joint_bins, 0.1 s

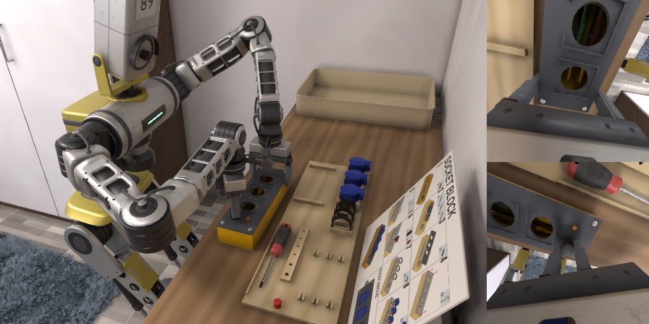R joints 85 33 -80 117 -91 99 55, 359 -84 82, 1 0 -100, 50 -87 0, 23. L joints 125 28 -135 115 -69 56 154, 389 133 45, 0 0 -100, -100 6 0, 96. Torso joints 315. Base. Camera 675 -836 707, -31 80 -51, 94 34 -4

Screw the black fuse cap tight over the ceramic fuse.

127 128 129 128 128 128 172 1 128 128 128 128 128 128 128 129 128 128 128 128
